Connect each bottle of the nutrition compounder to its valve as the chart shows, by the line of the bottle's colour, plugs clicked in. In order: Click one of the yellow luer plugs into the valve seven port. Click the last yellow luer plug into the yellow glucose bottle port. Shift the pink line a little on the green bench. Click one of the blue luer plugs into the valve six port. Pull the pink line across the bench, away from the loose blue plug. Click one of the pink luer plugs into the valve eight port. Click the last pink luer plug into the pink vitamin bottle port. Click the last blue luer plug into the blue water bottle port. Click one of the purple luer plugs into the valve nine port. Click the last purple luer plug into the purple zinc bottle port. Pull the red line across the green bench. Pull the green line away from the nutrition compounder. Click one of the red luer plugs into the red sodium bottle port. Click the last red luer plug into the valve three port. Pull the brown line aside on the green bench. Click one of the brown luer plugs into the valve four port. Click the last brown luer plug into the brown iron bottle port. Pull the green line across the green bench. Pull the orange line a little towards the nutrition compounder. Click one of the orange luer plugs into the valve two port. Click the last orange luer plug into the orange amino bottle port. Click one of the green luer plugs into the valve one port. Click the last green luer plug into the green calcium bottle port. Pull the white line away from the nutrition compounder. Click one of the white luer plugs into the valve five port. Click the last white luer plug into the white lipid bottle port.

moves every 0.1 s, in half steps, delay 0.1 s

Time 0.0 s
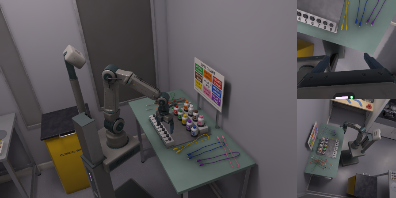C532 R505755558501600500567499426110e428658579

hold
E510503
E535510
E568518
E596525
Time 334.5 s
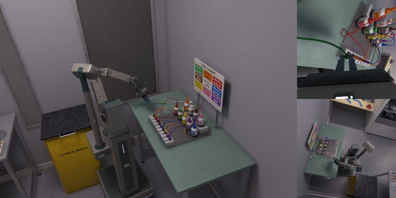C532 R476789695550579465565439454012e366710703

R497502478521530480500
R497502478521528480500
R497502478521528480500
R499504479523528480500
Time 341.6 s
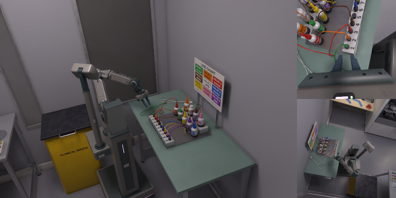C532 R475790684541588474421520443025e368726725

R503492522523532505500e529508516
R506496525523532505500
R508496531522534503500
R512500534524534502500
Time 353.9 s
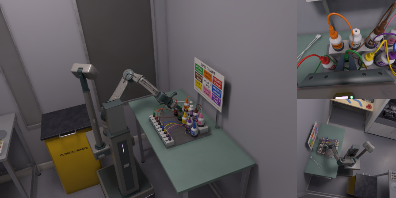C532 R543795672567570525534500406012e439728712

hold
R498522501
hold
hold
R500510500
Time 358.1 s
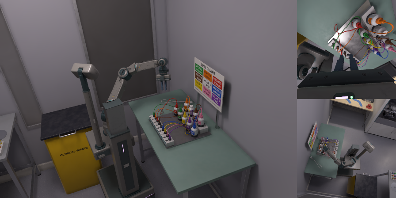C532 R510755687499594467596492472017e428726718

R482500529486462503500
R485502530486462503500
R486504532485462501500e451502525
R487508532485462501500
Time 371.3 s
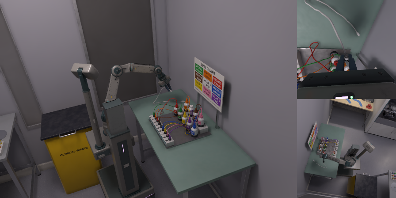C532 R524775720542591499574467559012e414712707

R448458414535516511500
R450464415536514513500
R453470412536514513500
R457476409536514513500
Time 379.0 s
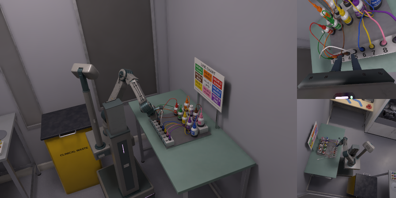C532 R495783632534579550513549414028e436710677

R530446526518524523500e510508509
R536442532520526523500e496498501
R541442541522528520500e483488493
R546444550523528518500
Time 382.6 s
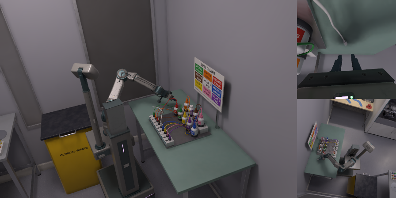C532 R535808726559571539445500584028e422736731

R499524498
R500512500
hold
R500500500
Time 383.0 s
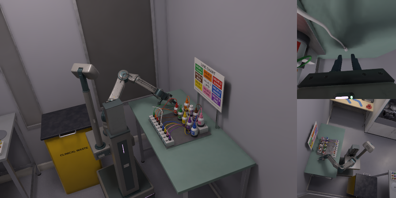C532 R535812726559571539445500584028e423738732

hold
hold
R518518511500504500500
R536536518500506500500
R539546521500506500500
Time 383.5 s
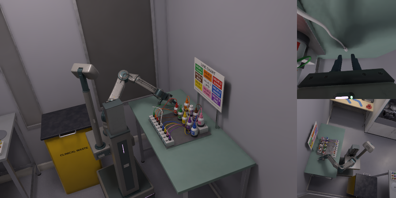C532 R536813726560571538446500584028e424739732

R530536513
R517528507
R508524504e508524510
R503518503e503518509
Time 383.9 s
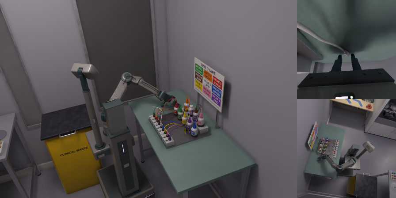C532 R543822729560571537448500586028e430746734

R501512502500502500488
hold
R500508500
R497508503500498500497
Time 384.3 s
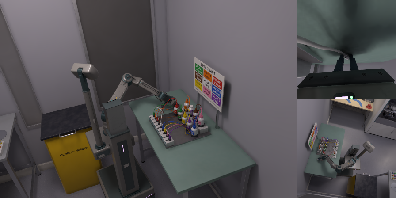C532 R543824729561570536449500586017e430748735

hold
hold
hold
hold
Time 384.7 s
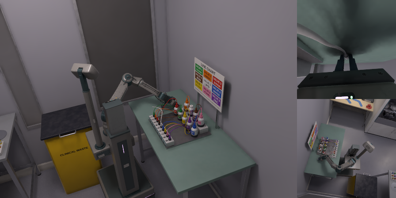C532 R543824729562570536449500586015e430748735

R497506503499500503485
R497502503
hold
hold
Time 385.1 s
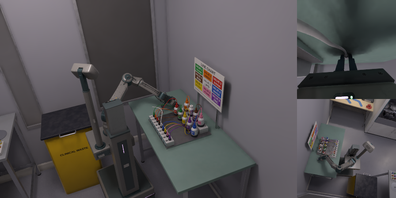C532 R543824729562570536449501586013e430748735

R499502503
hold
R499502503501498502510
R498500501501498502506
R497498499
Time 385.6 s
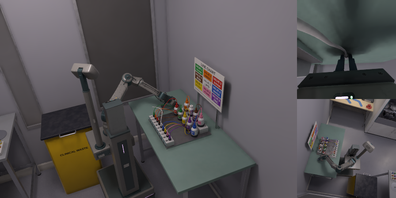C532 R543824729561570536449500586014e430748735

R496498495500500500500
R494498494
R495502497
hold
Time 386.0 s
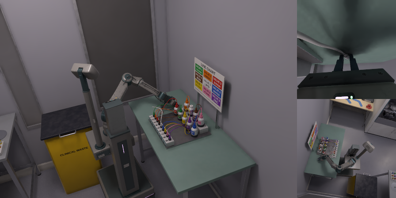C532 R542824729561571536449500586019e430747735

hold
R500502500500500500481
hold
hold
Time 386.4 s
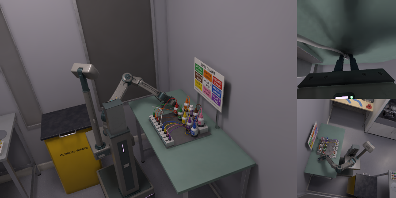C532 R542824729561570536449500586013e430747735

hold
hold
hold
hold
R494488500492498503500
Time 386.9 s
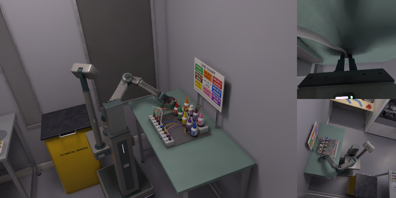C532 R542824729561570536449500586013e430747735

R487470500484496503500
R475446500474492505500e460472501
R463432496467488507500e447472505
R453424491463488508500e439472506
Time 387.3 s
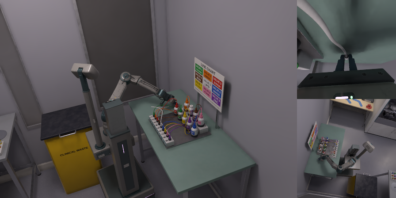C532 R539818729559575531446508584013e425744735

R447420486464486506500e439474506
R442420479464486506500e438478504
R442418473465484508500e442480503
R442416467465482508500
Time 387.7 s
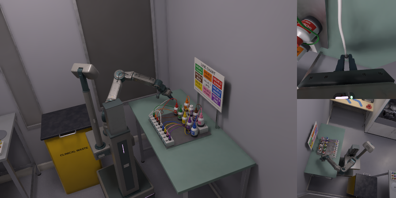C532 R529802726553583516437526574013e412738736

R442414460465482508500
R442414454464480506500
R444414447466478505500
R450418441468478505500e463478485
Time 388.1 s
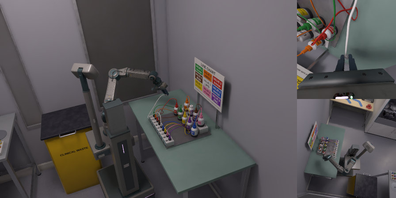C532 R517784718548588501428539557013e402733734

R459422436468476505500
R469426432468474505500
R476430430470474504500
R488438428471474501500
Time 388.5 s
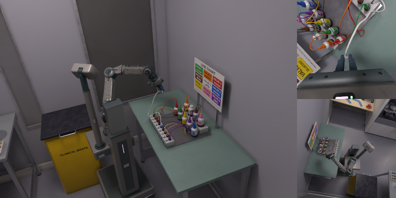C532 R508768705547588488419548533013e395728730

R499446429472472499500
R514454430474470498500
R525460430474470498500
R536470437474470498500
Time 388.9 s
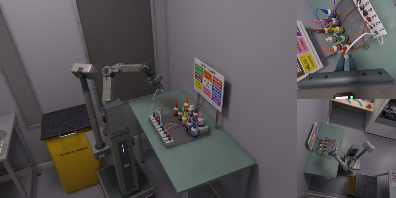C532 R508755689550584480415552503013e394719721

R547478444476470498500
R557486451475468496500e537478466
R565494455475468496500
R568502464478468497500
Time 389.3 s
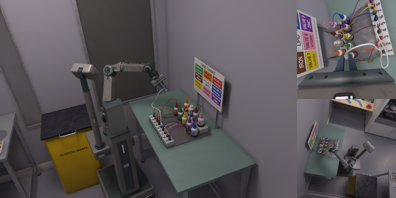C532 R516751678555580478417551478013e399715716

R572508469478468497500
R576514474478468497500
R578518482476468498500
R578522486476468498500
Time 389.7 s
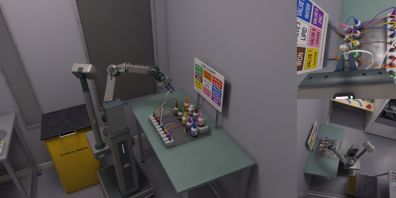C532 R531753671562576478426547452013e410711708

R575526491476468498500
R571528497477468499500
R568530500477468501500
R564534502477468501500
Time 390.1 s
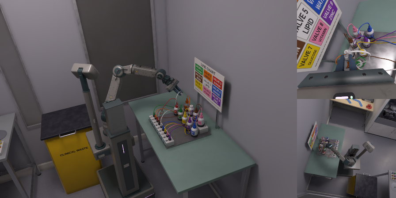C532 R547758669567572480439536429013e422712702

R558534502477468501500
R550536504476468504500
R542536507477468506500
R536538507477468506500
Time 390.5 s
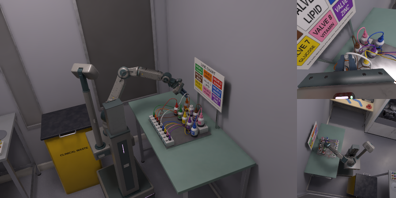C532 R560765669569570483459519411013e434716697

R527536506479470505500
R518534502480472505500
R510534503482476504500
R503536501491486503500
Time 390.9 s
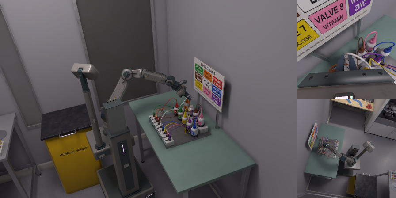C532 R565772670570570487477505403013e438717694

R501538502496494501500
R500526500
hold
hold
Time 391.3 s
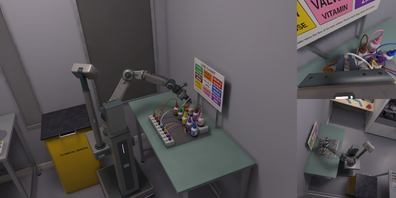C532 R566779670570571488483500401013e440717693

hold
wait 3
R499504498
R497508497
R497512497
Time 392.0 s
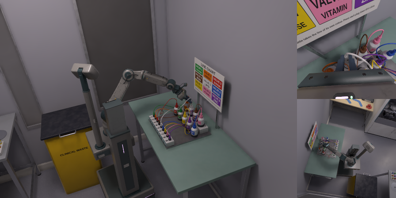C532 R566779670570571488483500401013e440717693

R499514498
R500520500
R500524500
hold
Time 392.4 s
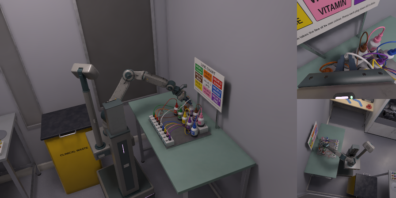C532 R566782669570571488483500401013e441717692

R500514500
hold
hold
R500522500
R498530501
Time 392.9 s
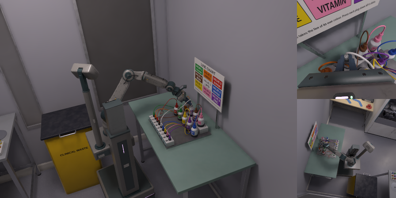C532 R565783669571570488483500401013e441717692

R498530501
hold
hold
R500510500
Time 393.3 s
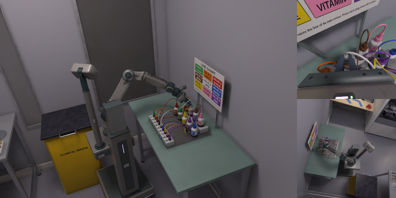C532 R565784669572569488483500401013e441717692

R500500500
R497498499
hold
R497498499
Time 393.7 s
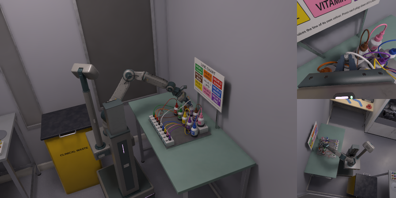C532 R566784669570570488483500401013e441718692

hold
R497498499501500502516
hold
hold
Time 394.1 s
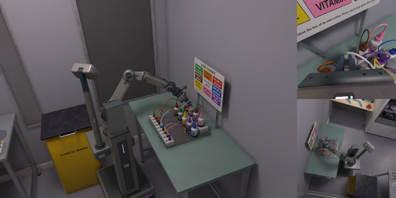C532 R565784669570571488483500401026e441718692

hold
R500498500
R492490503
R480478505e479490511
R465464508e461480511
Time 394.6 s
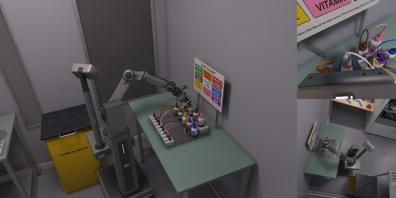C532 R564783669569571488483500401028e439716693

R454452507
R451436500504494507500
R453422491511486513500
R455416473515478514500
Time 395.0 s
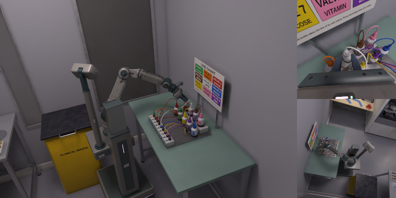C532 R556774671569572490485501401029e431711692

R449420460515474512500
R442434446513470506500
R436450437508468499516
R431470426501468491500
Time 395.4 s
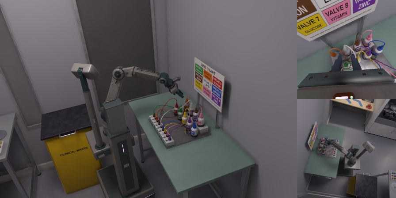C532 R546758663563577509502510401029e423703676

R430484424497470486532
R431494420495472485500
R433502419493472485520
R436508416493472485500
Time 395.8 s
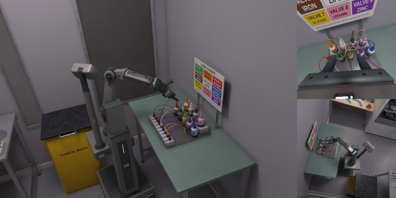C532 R530754645566571523526507404080e407698660

R437510414494472487521
R443512412494472489500
R447512412496472493504
R457510422499472498500
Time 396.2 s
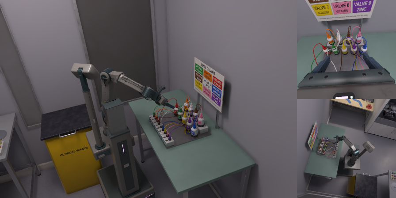C532 R518755630567567532543500410106e406697657

R468506437501474502500
R484504465501484504500
R494502489
hold
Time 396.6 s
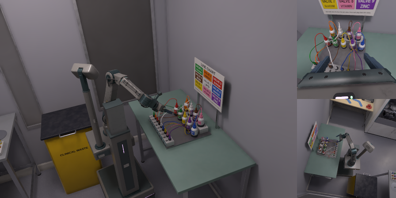C532 R511757617561567543557500418110e416700655

hold
hold
hold
hold
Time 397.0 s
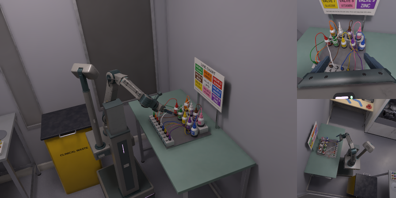C532 R511757617560567543558500418110e417700655

hold
hold
hold
hold
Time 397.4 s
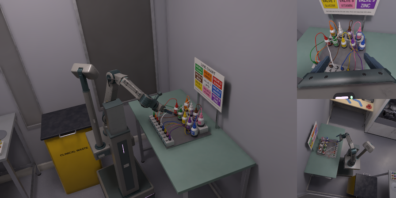C532 R511757617560567543558500418110e417700655

done
